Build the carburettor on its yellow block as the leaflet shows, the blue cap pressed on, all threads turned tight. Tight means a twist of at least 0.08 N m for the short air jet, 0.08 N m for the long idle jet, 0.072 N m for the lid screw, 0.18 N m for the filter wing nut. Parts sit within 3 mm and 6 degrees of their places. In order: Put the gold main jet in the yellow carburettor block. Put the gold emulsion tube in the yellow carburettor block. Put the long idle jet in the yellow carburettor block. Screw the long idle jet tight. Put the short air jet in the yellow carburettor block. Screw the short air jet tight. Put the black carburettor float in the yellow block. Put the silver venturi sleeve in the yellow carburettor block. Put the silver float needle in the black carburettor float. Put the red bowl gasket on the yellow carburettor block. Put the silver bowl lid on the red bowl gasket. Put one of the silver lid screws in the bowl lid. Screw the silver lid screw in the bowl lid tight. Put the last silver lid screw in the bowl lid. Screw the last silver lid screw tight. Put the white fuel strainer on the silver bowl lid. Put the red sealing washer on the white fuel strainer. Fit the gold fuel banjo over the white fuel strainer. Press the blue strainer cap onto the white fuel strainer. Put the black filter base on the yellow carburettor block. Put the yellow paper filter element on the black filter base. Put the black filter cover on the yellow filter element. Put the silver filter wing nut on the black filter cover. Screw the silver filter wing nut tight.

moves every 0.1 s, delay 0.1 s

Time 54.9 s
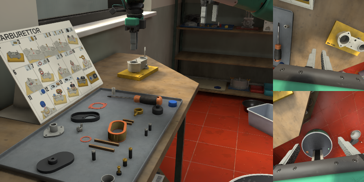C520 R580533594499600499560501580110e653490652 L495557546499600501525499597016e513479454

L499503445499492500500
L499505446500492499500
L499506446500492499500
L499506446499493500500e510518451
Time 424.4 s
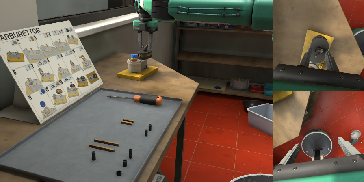C520 R580533594499600499560501580110e653491651 L508565603500600501598501481039e524510510

L501498499500449500500
L501499499500449499500e501501503
L501499499500450499500
L501499499500450500500
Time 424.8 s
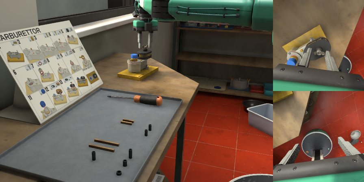C520 R580533594499600499560501580110e653490651 L508565603500600501583500555039e524510510

Re500502500 L501500498500450500500e501500502
L500499498501449500500
L500498499501449500500
L501498499500449500500e502501504
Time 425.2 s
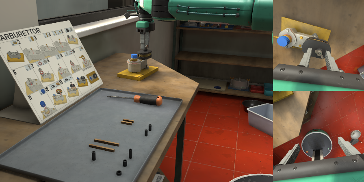C520 R580533594500600499560501580110e653491651 L508565603500600501521499598039e524510510

Re498503500 L501499499500453500500
L501499499500467500500
L500500498500483500500
L500499499500494500500
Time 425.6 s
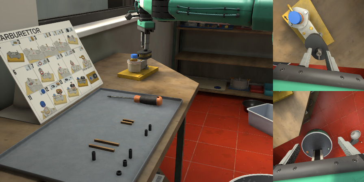C520 R580533594499600499560501580110e653491651 L508565603500600501463499593039e524510510

hold
hold
L501499498500500500461
hold
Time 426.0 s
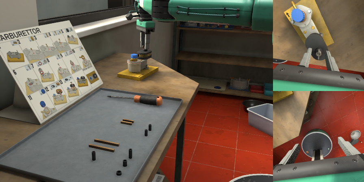C520 R580533594499600499560501580110e653491651 L508565603500600500461499592039e524510510

hold
hold
hold
hold
Re499501500 L501499498500523500500e502498502
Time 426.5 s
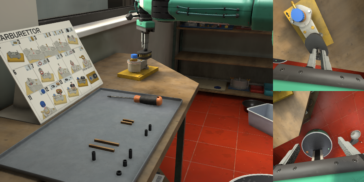C520 R580533594499600499560501580110e653491651 L508565603500600501460499592014e524510510

L501499498500546500500
L501499497500554500500
L501499497500555500500e502502502
L501499497500555500500
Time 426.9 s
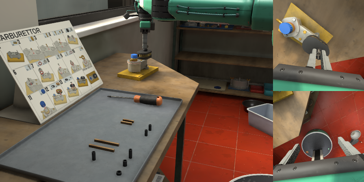C520 R580533594499600499560501580110e653491651 L508565603500600501513499599014e524510510

L501498496500552500500
L501498496499538500500
L500498496499524500500e502499504
L500498496499517500500e502499503
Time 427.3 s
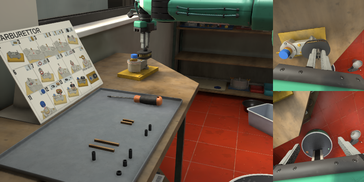C520 R580533594499600499560501580110e653491651 L508565604500600501578499563014e524510510

L500498496499516500500e502500503
L500499496499516501500e502501503
L499499496500515501500e501501502
L499499497500515500500e501501503
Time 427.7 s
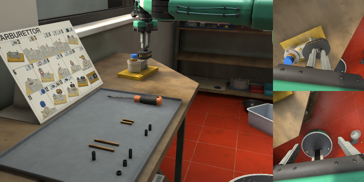C520 R581533594499600499560501580110e653491651 L508565603499600501590500543014e524510510

L499499497499515500500
L499499497499516500500
L499499497500515500500
L499499497500511500500
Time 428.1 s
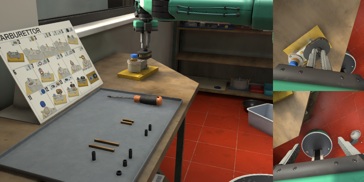C520 R580533594499600499560501580110e653491651 L508565603500600501597500522014e524510510

L499499497500508500500
L499499497500507500500
L499499497500506500500
L499499497500506500500
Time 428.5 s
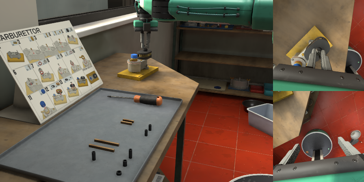C520 R580533594499600499560501580110e653491651 L508565603500600501599500512014e524510510

L499499497500506500500
L499499497500506500500
L499498497500506501500
L499498497500506501500
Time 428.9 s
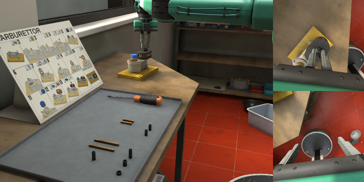C520 R580533594499600499560501580110e653491651 L508565603500600501600500505014e524510510

L499499497500506500500
L499499497500507500500
L499499497500507500500
L499499497500506500500
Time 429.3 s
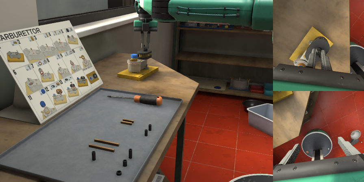C520 R581533594499600499560501580110e653491651 L508565603500600501600500497014e524510510

L500499498500499500500
hold
hold
L500499498500499500500
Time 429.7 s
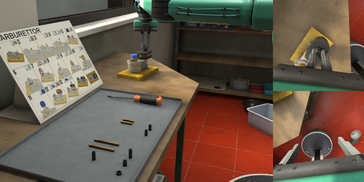C520 R580533594499600499560501580110e653491651 L508565603500600501600500497014e524510510

hold
L500499498500499500525
hold
hold
hold
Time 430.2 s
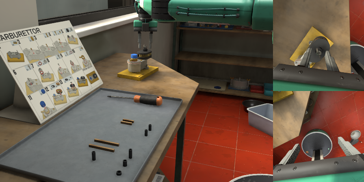C520 R580533594499600499560501580110e653491651 L508565603500600501600500498039e524511510

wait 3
L501485499
L501470499
L503461496
L506459491e499478496
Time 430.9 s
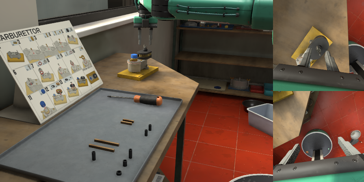C520 R580533594500600499560501580110e653491651 L508559603500600501600500498039e524508510

L511461483e494479488
L517468476
L520476470
L521484469
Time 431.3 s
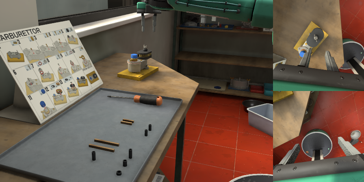C520 R580533594499600499560501580110e653491651 L513543597500600501600500498039e521499503

L519489473
L515493480
L509497488
hold
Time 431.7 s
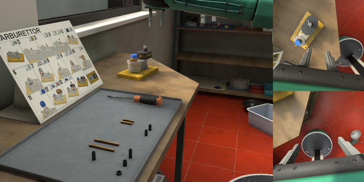C520 R580533594499600499560501580110e653491651 L521538585500600502600500498039e516498492

hold
hold
hold
hold
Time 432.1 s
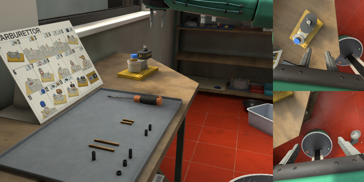C520 R580533594499600499560501580110e653491651 L521538585500600501600500498039e516498492

hold
hold
hold
hold
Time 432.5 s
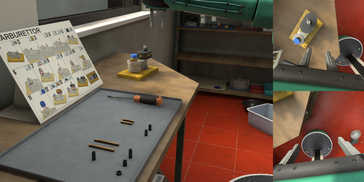C520 R580533594499600499560501580110e653491651 L521538585500600501600500498039e516498492

hold
hold
hold
hold
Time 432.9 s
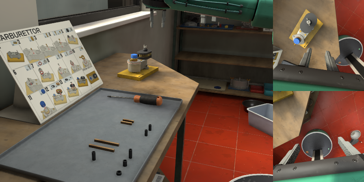C520 R580533594499600499560501580110e653491651 L521538585500600501600500498039e516498492

done
